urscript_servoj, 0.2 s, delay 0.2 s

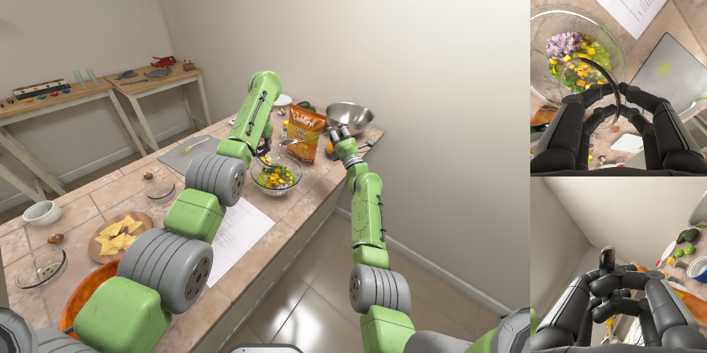R joints 14 -1 65 35 119 -35 61, 771 -252 258, 92 25 31, 38 -34 -86, 0, tips 19 15 126, 18 -16 94, -18 -20 96, -18 9 125. L joints -18 72 17 22 38 -131 -34, 718 32 183, 15 12 -98, 10 98 14, 0, tips 19 5 146, 18 -11 145, -18 -10 145, -18 5 146. Torso joints 704. Base. Head 0 45. Camera 117 -1 643, 71 0 -71, 0 -100 0
servoj([0.2513, -0.0116, 1.1275, 0.6157, 2.0789, -0.6146, 1.0579]) # right
rq_move(255) # right
set_thumb([0.019, 0.015, 0.126]) # right
set_index([0.018, -0.016, 0.094]) # right
set_middle([-0.018, -0.020, 0.096]) # right
set_ring([-0.018, 0.009, 0.125]) # right
servoj([-0.3171, 1.2524, 0.2961, 0.3783, 0.6615, -2.2850, -0.5880]) # left
rq_move(255) # left
set_thumb([0.019, 0.005, 0.146]) # left
set_index([0.018, -0.011, 0.145]) # left
set_middle([-0.018, -0.010, 0.145]) # left
set_ring([-0.018, 0.005, 0.146]) # left
set_torso([0.704])
set_base([0.000, 0.000, 0.0000])
set_head([0.0004, 0.7804])

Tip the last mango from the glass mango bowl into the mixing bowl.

servoj([0.2503, -0.0129, 1.1291, 0.6155, 2.0782, -0.6128, 1.0600]) # right
set_thumb([0.018, 0.029, 0.111]) # right
set_index([0.018, -0.023, 0.094]) # right
set_middle([-0.018, -0.027, 0.095]) # right
set_ring([-0.018, 0.019, 0.117]) # right
servoj([-0.4379, 1.2433, 0.2583, 0.4260, 0.3570, -2.3015, -0.5710]) # left
set_thumb([0.018, -0.006, 0.140]) # left
set_index([0.018, 0.008, 0.136]) # left
set_middle([-0.018, 0.015, 0.130]) # left
set_ring([-0.018, -0.016, 0.135]) # left
